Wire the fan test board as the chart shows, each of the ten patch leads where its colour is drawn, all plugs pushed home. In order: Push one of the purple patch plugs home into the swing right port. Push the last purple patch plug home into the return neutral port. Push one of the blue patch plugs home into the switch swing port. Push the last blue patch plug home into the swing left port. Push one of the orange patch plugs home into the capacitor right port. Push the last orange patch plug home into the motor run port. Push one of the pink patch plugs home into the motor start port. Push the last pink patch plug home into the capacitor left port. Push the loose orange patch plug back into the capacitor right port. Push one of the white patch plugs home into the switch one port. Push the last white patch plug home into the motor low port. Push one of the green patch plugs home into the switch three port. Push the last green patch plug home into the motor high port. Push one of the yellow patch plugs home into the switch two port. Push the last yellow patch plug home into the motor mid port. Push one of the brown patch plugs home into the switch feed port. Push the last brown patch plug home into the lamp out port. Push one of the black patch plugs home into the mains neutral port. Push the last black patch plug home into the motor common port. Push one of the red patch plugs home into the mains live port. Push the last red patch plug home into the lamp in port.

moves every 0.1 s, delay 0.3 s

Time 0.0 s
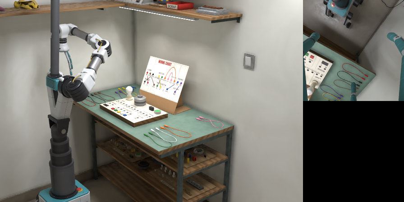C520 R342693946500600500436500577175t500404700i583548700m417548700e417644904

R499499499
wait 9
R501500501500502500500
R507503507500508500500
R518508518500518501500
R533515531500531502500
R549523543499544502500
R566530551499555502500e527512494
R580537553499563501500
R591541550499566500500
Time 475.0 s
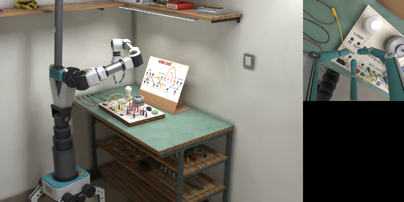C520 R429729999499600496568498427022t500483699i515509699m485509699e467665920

R490539544501469501500
R492548535501473501500
R493550525501479501500
R495546517500485500500
R496536511501491500500
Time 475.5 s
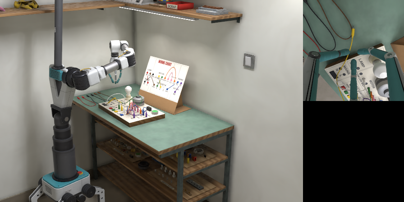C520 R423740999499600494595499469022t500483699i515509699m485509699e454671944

R497526507
R497514504
hold
hold
hold
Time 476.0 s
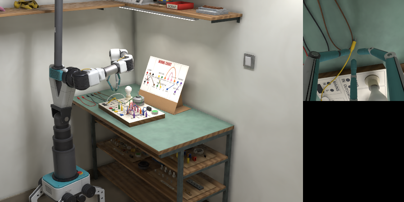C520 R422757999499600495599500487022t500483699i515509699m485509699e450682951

R499499500
R499500501499499500500
R499506502496496500500
R499514503492492500500
R499526504488487500500
R499533504487485500500
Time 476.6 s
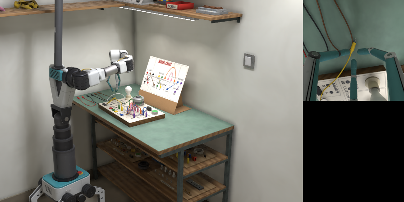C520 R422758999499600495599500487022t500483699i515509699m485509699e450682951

R499533502490488500500
R499527498494493500500
R499517497
R499511497
hold
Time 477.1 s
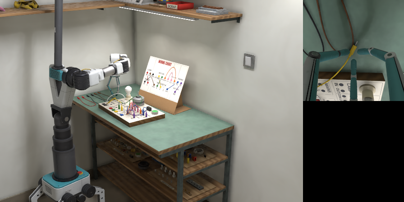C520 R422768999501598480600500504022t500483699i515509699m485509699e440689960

hold
hold
hold
Rt500504500i497498500m502498500
Rt500505500i496498500m503498500
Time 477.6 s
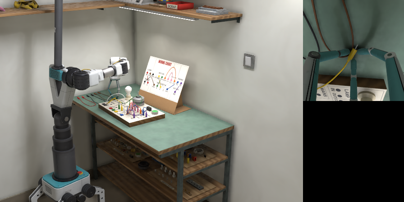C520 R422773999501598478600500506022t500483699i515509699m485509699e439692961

Rt500505500i496498500m503498500
Rt500501500i499499500m501499500
Rt500505498i495496498m506496498
Ri494495497m507495497
Rt500507498i494495498
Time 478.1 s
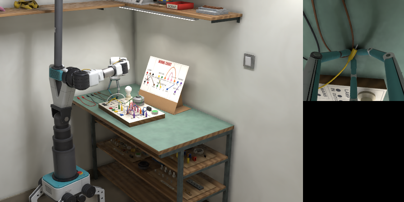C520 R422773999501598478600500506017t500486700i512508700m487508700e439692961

hold
Ri497496499m502496499
Rt500505498i499496499m500496500
hold
hold
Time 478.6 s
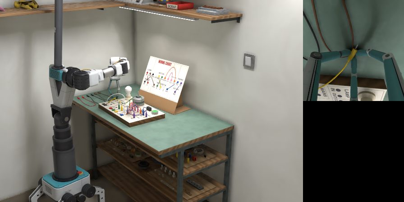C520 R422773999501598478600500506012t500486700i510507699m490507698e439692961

R499498499t500507498i497495499m502495499
R499495499t500509498i496494498m503494498
R498488498500504499500
R498479496501509497500t500509497i496493498m503494498
R498468493502519495500t500508497i494495497m506496498
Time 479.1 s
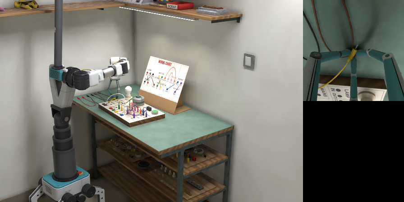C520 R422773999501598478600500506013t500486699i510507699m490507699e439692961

R498457489504528493500
R497447486506541491500
R496441484507550490500e518462478
R495441479508557490500m503494498e519460474
R495446474509561490500
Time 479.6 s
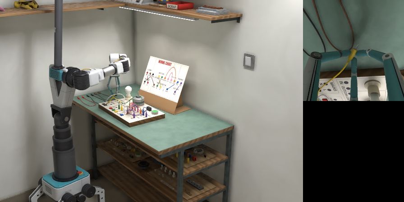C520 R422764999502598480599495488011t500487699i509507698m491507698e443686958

R493456465509563491500
R492467458510564492500
R491479448510563494500i494494498m506495498
R490489441511563495500t500509497i493494497m507494497
R489495436511564497500t500510497i492493497m508493497e525481446
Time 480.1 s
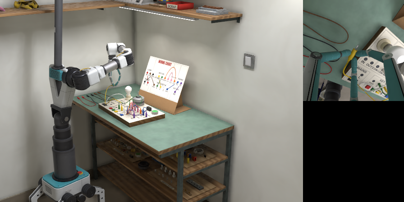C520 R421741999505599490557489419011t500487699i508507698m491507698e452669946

R489498434511563498500t500511497m506493497
R489501434510559499500
R488505435509552500500i495493497m504493497
R488513440507542501500
R487521445506531501500
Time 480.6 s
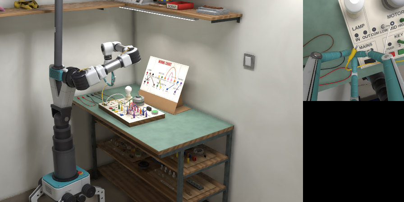C520 R418735997508600502468505405008t500487699i506506698m494507698e463660924

R487533452503519501500i494493497m506494497
R487542458501510500500t500509497i496495498m504495498
R487545466t500507498i498496499m502496499e509518492
R488542472e506517498
R490532480
